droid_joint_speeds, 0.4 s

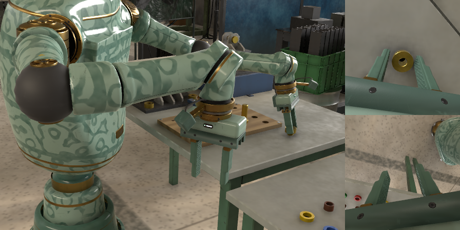R joints 97 66 -86 110 128 -113 6, 454 -336 984, -1 1 -100, -96 27 1, 48. L joints 65 35 -52 64 85 -93 33, 641 309 846, 25 -8 -97, -25 -97 1, 45. Torso joints 304. Base. Camera 538 -1071 1376, -20 92 -35, 97 22 2

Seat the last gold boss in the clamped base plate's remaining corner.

[0.00, 0.00, 0.00, 0.00, 0.00, 0.00, 0.00, 0.57, 0.00, 0.00, 0.00, 0.01, 0.01, -0.01, 0.01, 1.00, 0.000, 0.000, 0.000, 0.000]
